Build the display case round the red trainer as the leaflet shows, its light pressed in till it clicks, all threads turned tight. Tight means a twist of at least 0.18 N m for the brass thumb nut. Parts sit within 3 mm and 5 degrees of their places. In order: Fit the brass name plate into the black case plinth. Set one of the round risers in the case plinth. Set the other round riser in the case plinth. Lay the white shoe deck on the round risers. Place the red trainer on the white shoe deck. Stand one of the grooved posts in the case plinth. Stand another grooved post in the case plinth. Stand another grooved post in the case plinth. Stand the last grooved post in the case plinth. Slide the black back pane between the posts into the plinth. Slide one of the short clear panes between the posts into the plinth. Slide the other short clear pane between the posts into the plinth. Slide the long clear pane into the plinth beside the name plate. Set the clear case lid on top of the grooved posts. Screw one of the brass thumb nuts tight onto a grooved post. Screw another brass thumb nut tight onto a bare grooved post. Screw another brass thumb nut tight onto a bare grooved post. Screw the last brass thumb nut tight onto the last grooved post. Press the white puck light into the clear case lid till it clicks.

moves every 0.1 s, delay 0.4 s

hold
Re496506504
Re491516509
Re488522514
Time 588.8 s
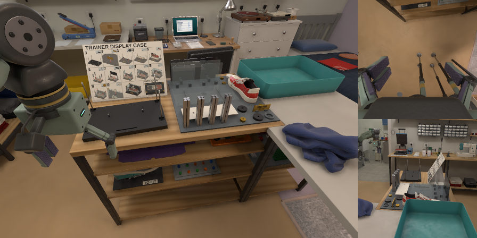C539 R446573308500600500600500506120e417541227 E496540

Re490518512
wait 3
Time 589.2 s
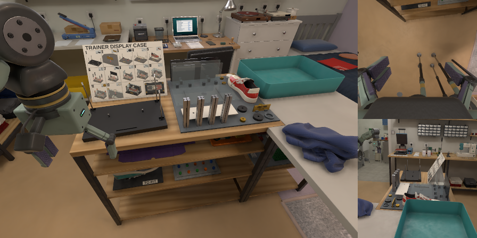C539 R446573308500600500600500506120e416543229 E496540

hold
B502498502
B507494508
B514489515
B521483523
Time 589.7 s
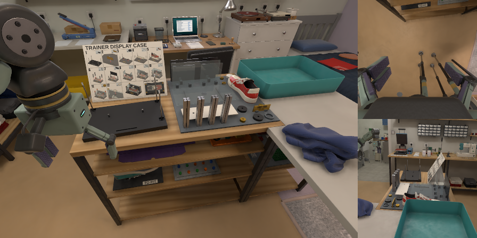C539 R446573308500600500600500506120e413548232 E496540

B528478530
B534473538
B539469543
B544465548
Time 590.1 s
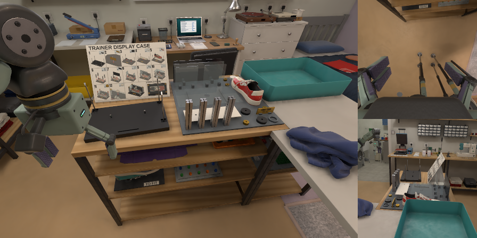C539 R446573308500600500600500506120e413548231 E496540

B548463551
B551461554
B552460556
B553460558
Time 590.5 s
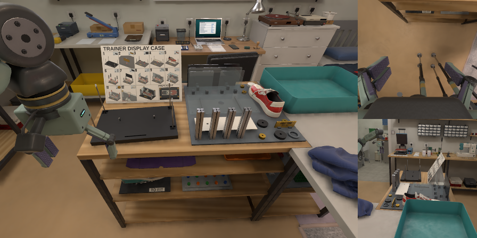C539 R446573308500600500600500506120e413548232 E496540

B552461556
B551462554
B547463551
B544466548
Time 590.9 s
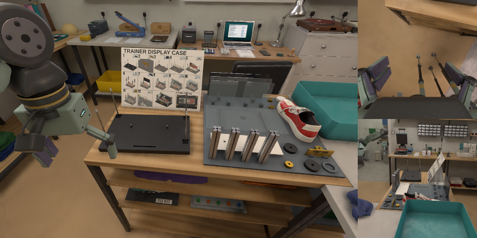C539 R446573308500600500600500506120e412548231 E496540

B540469544
B534473537
B528477531
B521483524
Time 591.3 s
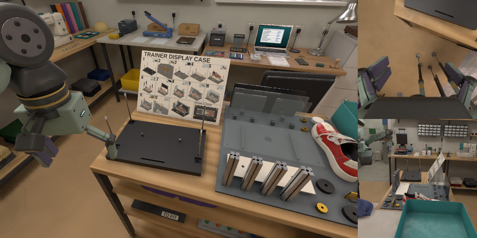C539 R446573308500600500600500506120e412548231 E496540

B515488517
B507494508
hold
hold
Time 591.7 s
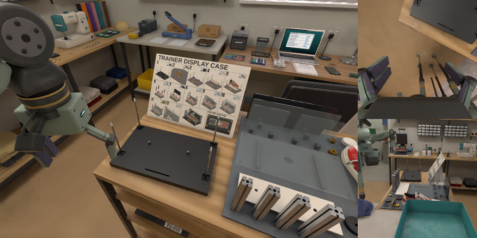C539 R446573308500600500600500506120e413548232 E496540

hold
hold
R500498500
R501487500
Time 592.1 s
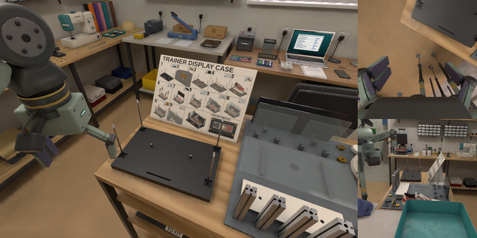C539 R446573308500600500600500506120e413548232 E496540

R504477503500499500460
R515473510500498500460
R527476518500496500460
R538488524500494500460e504484540
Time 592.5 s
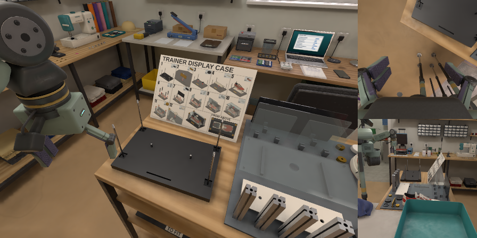C539 R446573308500600500600500506120e413548232 E496540

R544501526500493500460e501495549
R548508525500493500460e503497550
R550508522500493500460e507495548
R551508519500492499460e511493545
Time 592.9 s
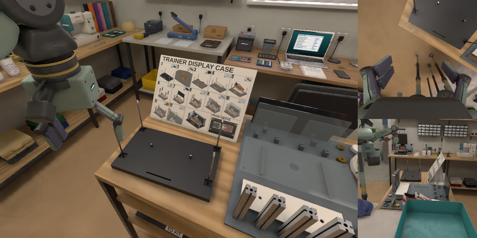C539 R454562313499600500599501511106e416540238 E496540

R552508516500492499460
R553508512500492499460e518487538
R553508509501492500460e517494541
R554510506501491499467e519501546
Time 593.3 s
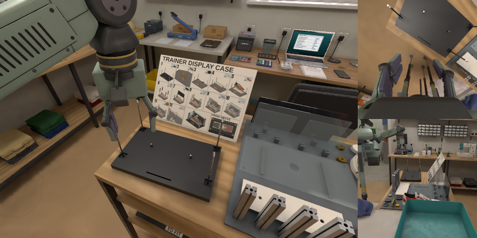C539 R474565323499600499598501521069e417537259 E496540

R554510503500491499500e522503547
R554509500500491499500e525509551
R554508497501491500500e529508549
R554509494500491499500e533507545
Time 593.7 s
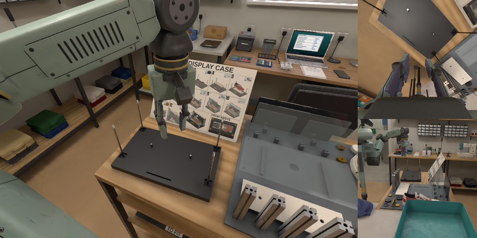C539 R500569328499600499594501535029e427532281 E496540

R553509491500491499500e536506541
R553509489500491499500e539503537
R552509487500491499500e542502533
R552509485500491499500e544503530
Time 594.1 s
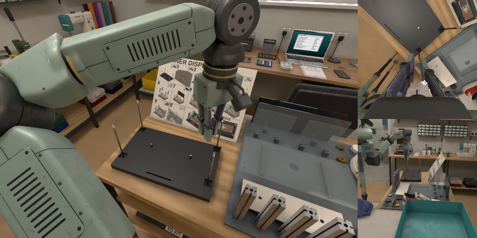C539 R523573327499600499588501547014e440535302 E496540

R551509483500491500500e548508530
R552508482500491500500e550504525
R550508481500491499500e549507522
R549508478500491499500e550505517
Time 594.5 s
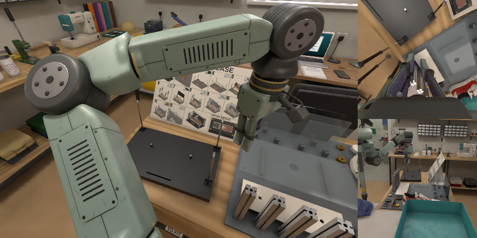C539 R542576323499600499582501557014e453536314 E496540

R548509477500492499500e552509515
R549509476501492499500e553504509
R548508476500492499500e551500503
R547507475500491499500e552506502
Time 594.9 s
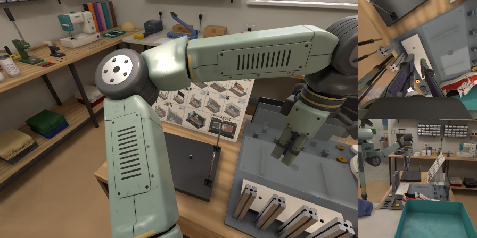C539 R567580314499600499573501568014e480538326 E496540

R546508474500492499500e552507499
R547509472500492500500e551502493
R546509472500492500500
R546508472500492499500
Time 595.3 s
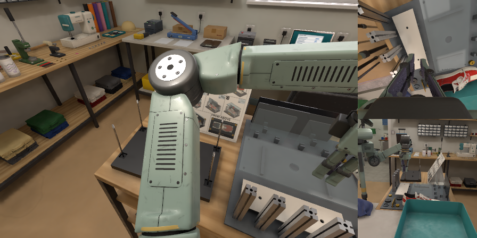C539 R587583303499600500564501577014e503540329 E496540

R547507472500491499500e551512487
R545508473500492499500e550516485
R545510473500492499500e545510480
R545514474501492499500
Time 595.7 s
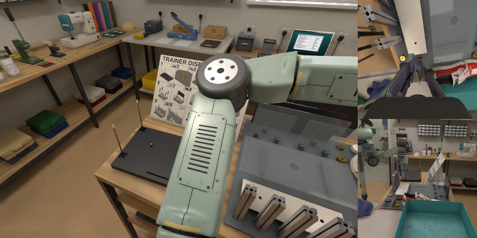C539 R605587293499600500556501583014e520540326 E496540

R542519475500493499500
R530526483500495499500
R518531490500497499500
R508525497500498499500
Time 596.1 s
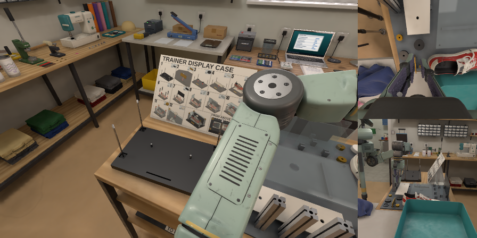C539 R627591279499600500544500590014e546545316 E496540

R503517499
R501507501
R500503501
hold
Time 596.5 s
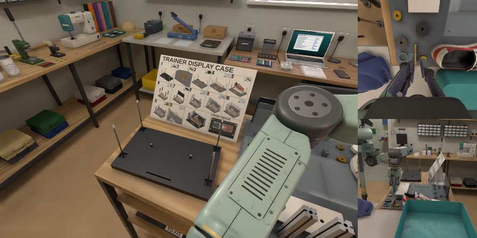C539 R636602274499600500539500592014e554549311 E496540

hold
hold
hold
hold
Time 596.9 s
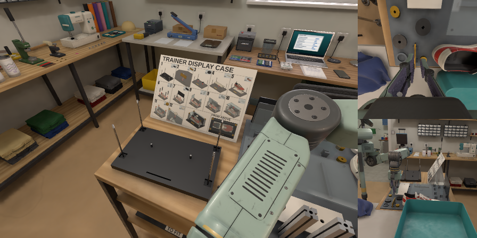C539 R636605274500600500538500592014e554551311 E496540

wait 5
R499501500
hold
R500500500
hold
R501502499
R503511495500501500500
R505522492
R504532492501501500500
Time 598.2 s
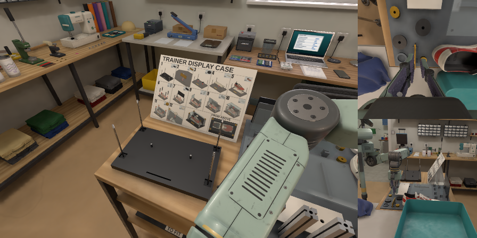C539 R636605274500600500538500592014e554551312 E496540

R502534495
R501527497
R500518499
R500508500
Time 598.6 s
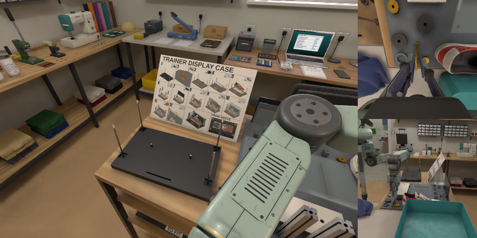C539 R637611272500600500539500592014e556553311 E496540

hold
hold
R500500500500500500486
hold
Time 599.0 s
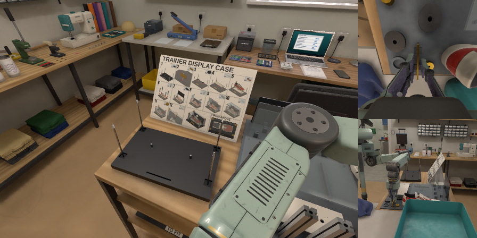C539 R638621271500600501540499592014e558558311 E496540

hold
hold
hold
hold
hold
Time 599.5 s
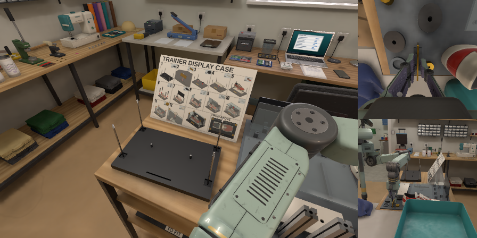C539 R638622271500600501540499592006e557558312 E496540

hold
hold
hold
R500487500
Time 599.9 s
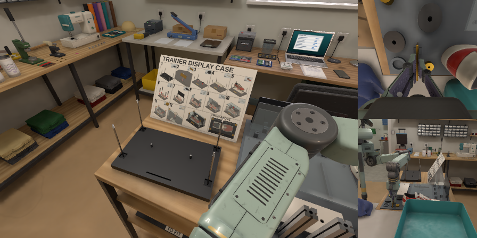C539 R638622271500600501540499592003e557558312 E496540

R500473501
R498459502
R496451502
R492445505
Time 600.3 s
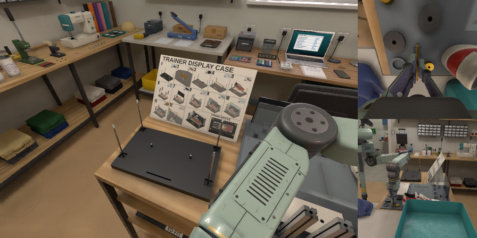C539 R638621271500600501540499592003e557558311 E496540

R486446508500500500500
R478449512
R471454516
R464462520
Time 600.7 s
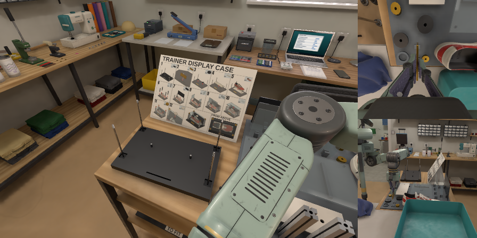C539 R636600272500600501540499592003e555548310 E496540

R458470523
R453480525500499500500
R451489527
R449495528
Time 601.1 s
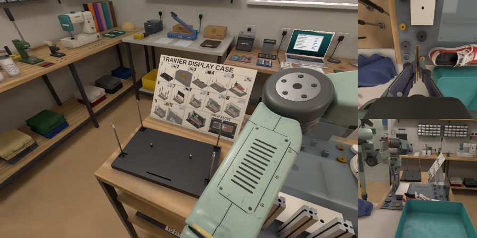C539 R626582277501600501540499592003e547541312 E496540

R449499527
R449501527499499501500
R449501527e449512515
R448501526500499501500
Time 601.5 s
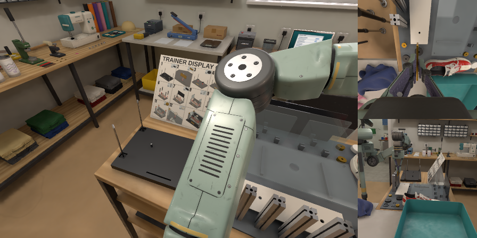C539 R604574289501600501539498592003e523536323 E496540

R448501526
R447501526
R448500525
R448500524500499501500e443503490
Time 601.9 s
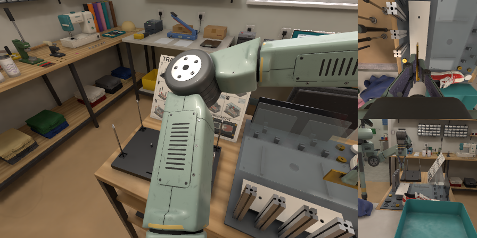C539 R585575299501600500538499592003e505539328 E496540

R446501523e440502485
R446500522e442502480
R448500521e444500475
R446500521e443496467
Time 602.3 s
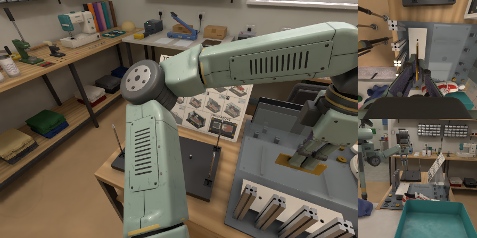C539 R560575310501600501537499593003e476544328 E496540

R447500519500499500500e449501467
R445500518e452501463
R444500517500499501500e455498458
R445500515e461499458
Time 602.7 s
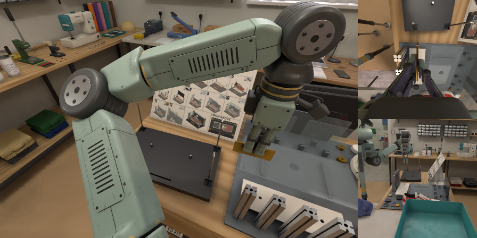C539 R540575318501600501537499593003e457545321 E496540

R444500514e465500456
R444500511e469499454
R445501508500499501500e473495451
R447508506e476503456
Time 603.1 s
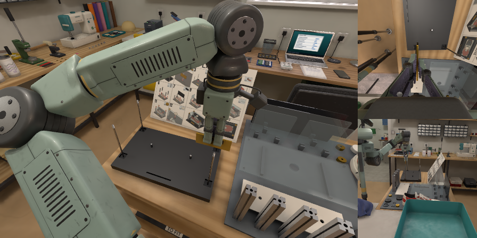C539 R516575326501600500536499593003e436545305 E496540

R452519504e480505458
R462535503e483512467
R473546502e484520476
R484554501e489514481
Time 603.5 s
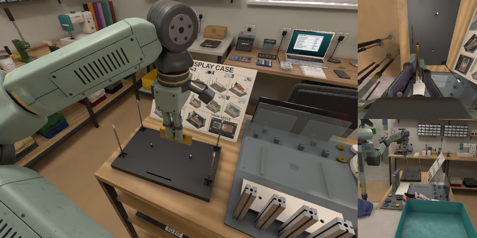C539 R490576330500600500535500594003e420545281 E496540

R490556501500499500500e492512485
R495550500e494515493
R498542500
R499529500
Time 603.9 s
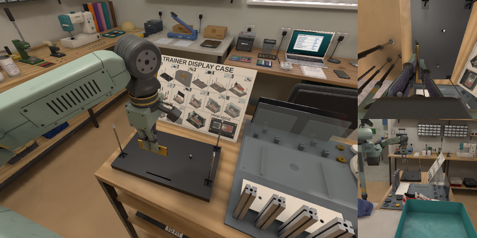C539 R478591331500600500535500594003e414550271 E496540

R500518500
R500508500
hold
hold
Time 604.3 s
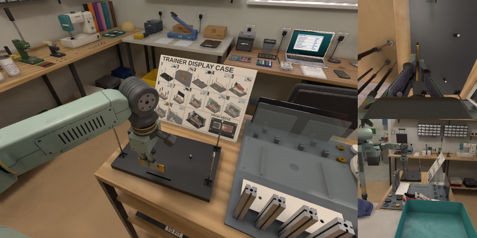C539 R475613331500600500534500594003e411558268 E496540

hold
hold
hold
hold
hold
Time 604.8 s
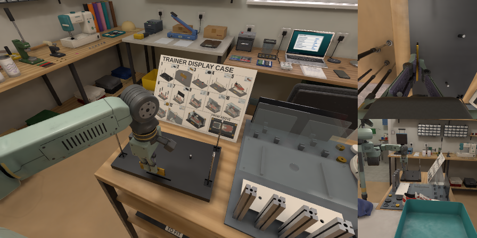C539 R475615331500600500534500594003e411559268 E496540

R508501496501500503500
R514502494502500505500
R513502494501500505500
R508503496
R503502499500500501500
R501501500
hold
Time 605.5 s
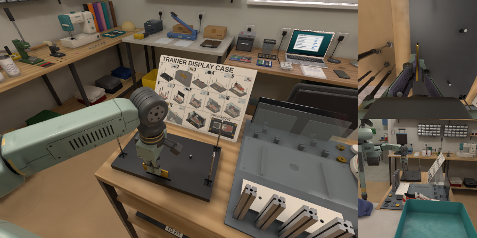C539 R479616329494600502534500594003e413556271 E496540

hold
hold
hold
R500501500500500501500
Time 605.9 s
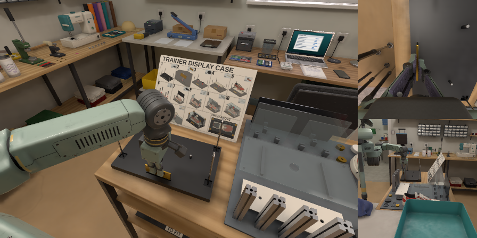C539 R480616329493600502534501594003e413555272 E496540

R500503500
R500504500
hold
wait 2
R501500500
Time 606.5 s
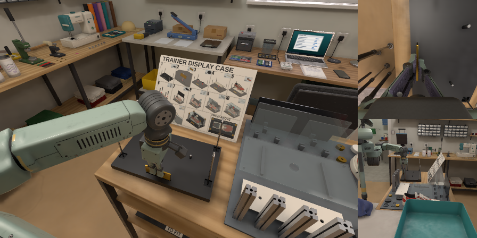C539 R480617329492600502534501594003e413556273 E496540

R502500499
hold
R500500500499500499500
R500500500499500497500
R499501500499500496500
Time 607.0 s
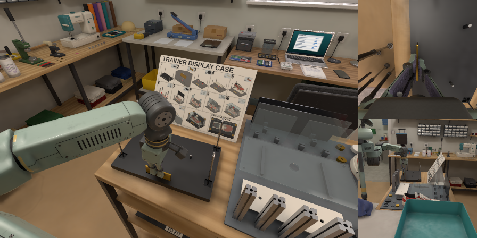C539 R481618329493600502534501594003e413556273 E496540

R499502500499500496500
R499503500499500497500
R500504501
R500504500
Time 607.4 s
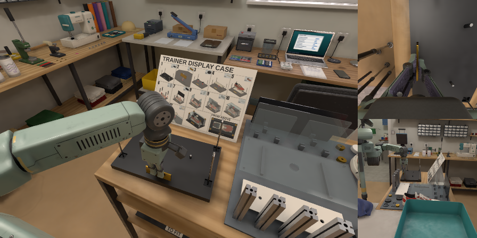C539 R481618329495600501534501594003e413556272 E496540

R500502500
hold
hold
R500500500500500500510
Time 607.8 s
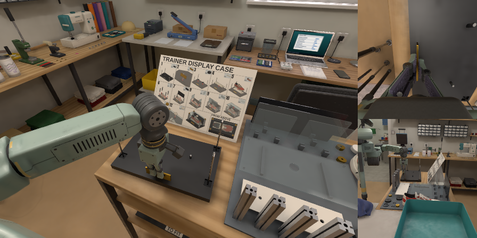C539 R480619329498600500534501594003e412559271 E496540

hold
hold
hold
R500494500
R500482500
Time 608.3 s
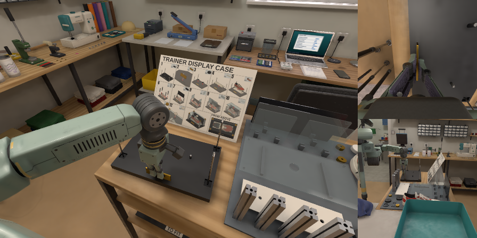C539 R480620329498600500534501594006e412559271 E496540

R500469500
R501458500
R503451500
R505447500
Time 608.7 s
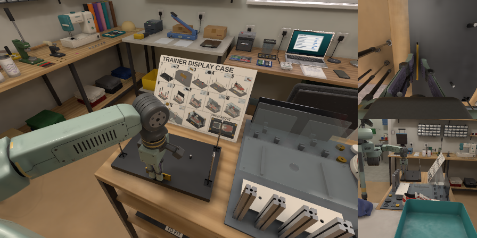C539 R480619329498600500534501594016e412559271 E496540

R511446500499501500540
R518449499499501500540
R529459499499500500540
R542476499500500500540
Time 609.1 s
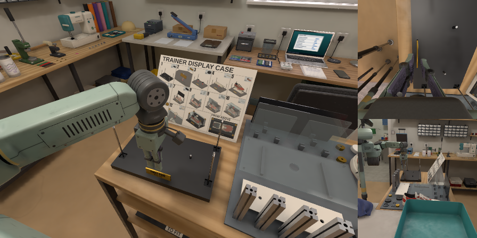C539 R481599329498600500534500594016e415549270 E496540

R551490497e523488538
R554497494e524495542
R555500492e527500546
R553500490500501499500e530498542
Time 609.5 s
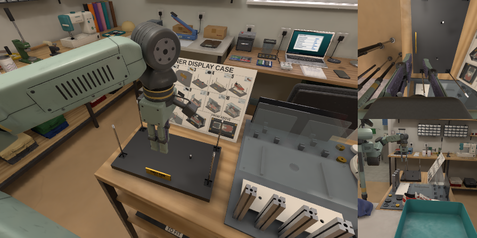C539 R491580329498600500534501594034e422538278 E496540

R555500487e534501544
R554500486e539505545
R552501485e542504540
R552501484e545503537
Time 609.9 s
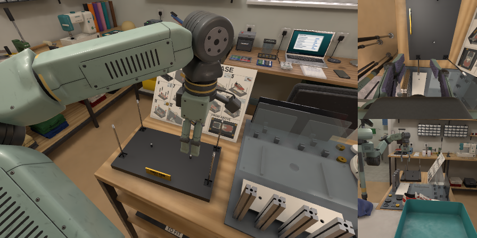C539 R513579326498600500535501594062e434536296 E496540

R553500482499501499500e549501533
R553500481e551503530
R552500480e554503525
R551500480e553500519
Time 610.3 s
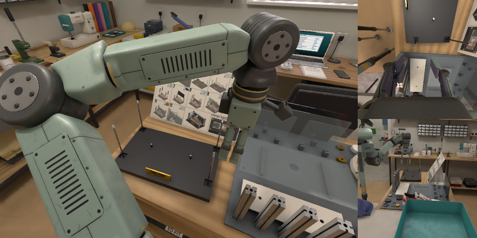C539 R533579321498600500536501593062e447537310 E496540

R550500481e555504517
R550500480500501499500e555502512
R550501479e554499505
R550500478e556505504
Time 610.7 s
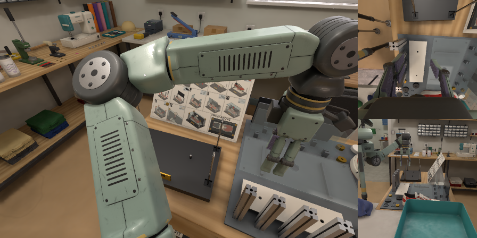C539 R559578312498600499536501593062e475537324 E496540

R549500478e556507501
R550501478
R549505478501501499500
R548511478
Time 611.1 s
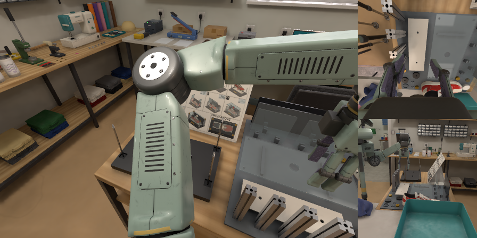C539 R580579303498600499537501593062e499538328 E496540

R543522480
R538533483
R529542487
R520548491
